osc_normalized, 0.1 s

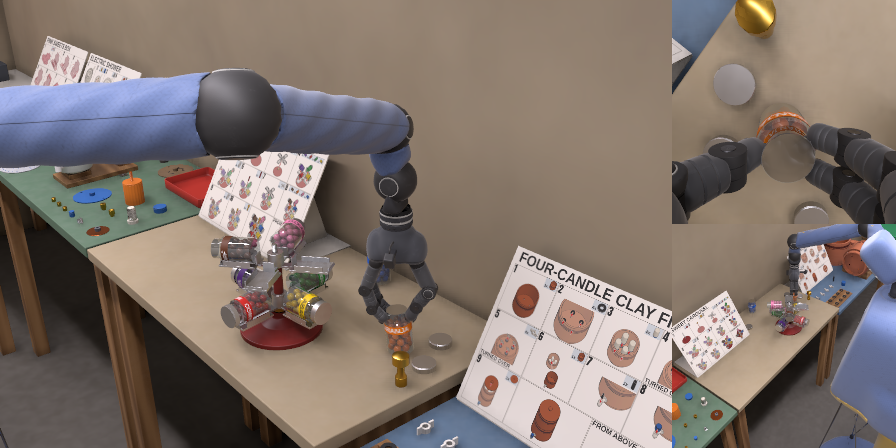R 847 -489 92, 0 0 -100, -62 79 0, 30, tips 0 -25 175, 15 27 179, -15 27 178. Base. Camera -5 -1582 899, 50 76 -41, 82 -57 -5

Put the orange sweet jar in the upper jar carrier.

[-0.034, 0.011, 0.069, 0.049, -0.059, 0.006, 0.80, 0.000, -0.026, 0.014, 0.000, 0.019, 0.010, 0.000, 0.019, 0.009, 0.000, 0.000, 0.000]
